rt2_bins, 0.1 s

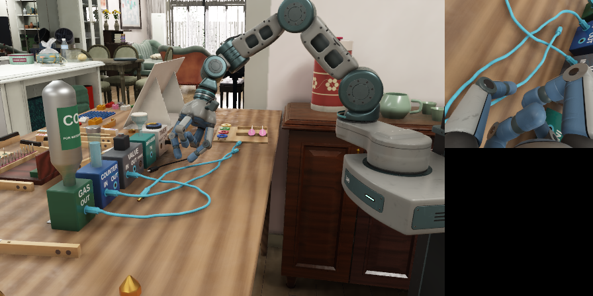R 565 -202 49, 35 40 -85, 84 -54 9, 19, tips 0 -18 158, 21 0 125, 0 20 157, 23 0 99. Base. Camera 616 820 380, -14 -95 -29, -99 15 0

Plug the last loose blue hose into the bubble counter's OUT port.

0 135 139 132 125 126 126 226 128 128 128 128 128 128 128 128 128 128 128 128 128 128 128
